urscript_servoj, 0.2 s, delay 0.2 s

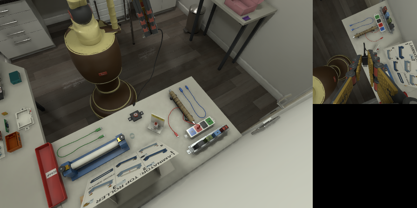R joints -14 14 7 59 14 91 118, 616 217 1427, 8 26 -96, 98 -22 2, 15. Torso joints 246. Base. Camera 1048 52 1757, -43 21 -88, 37 93 4
servoj([-0.2475, 0.2452, 0.1272, 1.0314, 0.2393, 1.5895, 2.0607])
rq_move(226)
set_torso([0.246])
set_base([0.000, 0.000, 0.0000])

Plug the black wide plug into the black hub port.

servoj([-0.3482, 0.2195, 0.1936, 1.1229, 0.2437, 1.4253, 2.1313])
rq_move(238)
set_base([0.000, 0.000, 0.0002])
